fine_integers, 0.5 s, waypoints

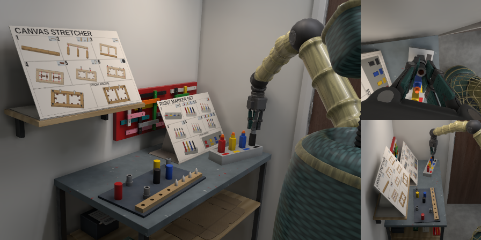R 754 -628 947, 0 0 -100, -97 24 0, 17. Base. Camera -167 715 1368, 71 -65 -25, -66 -75 5
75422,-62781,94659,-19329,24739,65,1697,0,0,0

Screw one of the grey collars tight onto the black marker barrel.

75414,-62737,94720,-4694,31187,1,0,10,1,-3
